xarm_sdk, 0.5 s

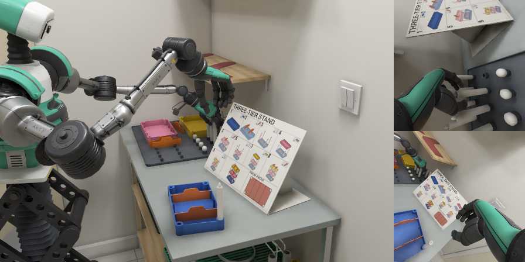R 553 -176 398, 12 10 -99, 75 64 16, 29, tips 15 25 124, 21 69 125, 4 69 125, -12 70 122, -28 72 109. L 670 452 120, 40 40 -83, -71 71 0, 32, tips 15 -23 124, 24 -70 125, 7 -70 125, -10 -40 66, -21 -40 59. Base. Camera 380 -1168 694, 12 93 -34, 99 -14 -4
right.set_servo_cartesian([553.1, -175.9, 397.6, 170.8, -0.1, 130.5])
right.set_gripper_position(260)
right.move_thumb(15.1, 24.8, 124.5)
right.move_index(20.9, 69.0, 125.1)
right.move_middle(4.1, 69.4, 124.9)
right.move_ring(-12.4, 70.1, 121.7)
right.move_little(-27.5, 72.1, 109.4)
left.set_servo_cartesian([669.6, 451.5, 119.9, 179.8, 34.1, -135.2])
left.set_gripper_position(283)
left.move_thumb(14.8, -23.3, 124.2)
left.move_index(23.8, -69.9, 125.3)
left.move_middle(6.6, -70.4, 125.2)
left.move_ring(-9.7, -40.4, 65.9)
left.move_little(-21.2, -39.6, 59.3)
base.move(0.0, 0.0, 0.0)

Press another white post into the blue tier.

right.set_servo_cartesian([552.8, -176.0, 397.7, 170.8, -0.1, 130.5])
right.set_gripper_position(264)
right.move_thumb(15.1, 24.9, 124.5)
right.move_index(20.9, 69.0, 125.5)
right.move_middle(4.1, 69.0, 125.4)
right.move_ring(-12.4, 70.0, 121.7)
right.move_little(-27.4, 72.0, 109.4)
left.set_servo_cartesian([670.0, 452.6, 118.5, 179.8, 34.3, -135.2])
left.set_gripper_position(203)
left.move_thumb(14.8, -28.3, 124.2)
left.move_index(23.8, -64.9, 125.3)
left.move_middle(6.6, -65.4, 125.2)
left.move_ring(-9.7, -40.1, 65.3)
left.move_little(-20.8, -39.5, 58.8)
base.move(0.2, 0.1, 0.0)
